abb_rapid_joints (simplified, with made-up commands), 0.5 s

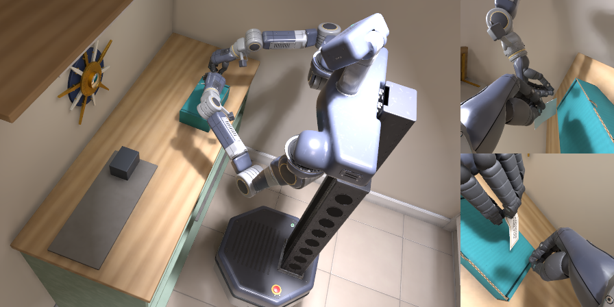R joints 81 82 -98 102 68 -45 13, 499 -350 130, 6 -6 -100, 97 23 5, 0, tips 13 43 123, 22 51 126, 4 53 126, -12 51 122, -28 53 110. L joints -35 32 1 76 54 -52 -84, 487 -242 159, 46 -55 -70, 22 83 -51, 0, tips 12 -47 122, 22 -50 125, 3 -50 124, -12 -47 122, -27 -49 109. Torso joints 583. Base. Camera 192 903 1234, 8 -62 -78, -94 -31 14
T_ROB_R: MoveAbsJ [81.2,81.9,-98.4,102.0,67.6,-44.9,13.1], v10, fine, tool0;
T_ROB_R: g_MoveTo 0.0;
T_ROB_R: Set_thumb [12.8,43.4,122.9];
T_ROB_R: Set_index [22.2,50.6,125.6];
T_ROB_R: Set_middle [3.7,52.5,125.5];
T_ROB_R: Set_ring [-12.5,51.0,121.9];
T_ROB_R: Set_little [-27.9,53.3,109.7];
T_ROB_L: MoveAbsJ [-35.5,32.4,1.2,76.1,53.6,-52.3,-83.8], v10, fine, tool0;
T_ROB_L: g_MoveTo 0.0;
T_ROB_L: Set_thumb [12.4,-47.3,122.1];
T_ROB_L: Set_index [21.7,-50.0,124.8];
T_ROB_L: Set_middle [3.1,-50.1,124.4];
T_ROB_L: Set_ring [-12.3,-47.1,121.6];
T_ROB_L: Set_little [-27.2,-49.0,109.2];
Set_torso [582.8];
Set_base [0.0,0.0,0.0];

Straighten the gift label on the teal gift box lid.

T_ROB_R: MoveAbsJ [80.5,81.2,-98.8,102.3,65.7,-45.0,14.8], v20, fine, tool0;
T_ROB_R: Set_thumb [14.7,45.3,122.5];
T_ROB_R: Set_index [21.5,49.3,124.6];
T_ROB_R: Set_middle [3.8,51.6,125.1];
T_ROB_R: Set_ring [-12.5,51.1,121.9];
T_ROB_R: Set_little [-27.8,53.4,109.7];
T_ROB_L: MoveAbsJ [-35.3,30.6,0.3,76.6,55.3,-50.7,-90.4], v20, fine, tool0;
T_ROB_L: Set_thumb [15.4,-51.3,121.1];
T_ROB_L: Set_index [20.4,-45.2,123.9];
T_ROB_L: Set_middle [4.1,-48.1,123.4];
T_ROB_L: Set_ring [-12.3,-47.0,121.6];
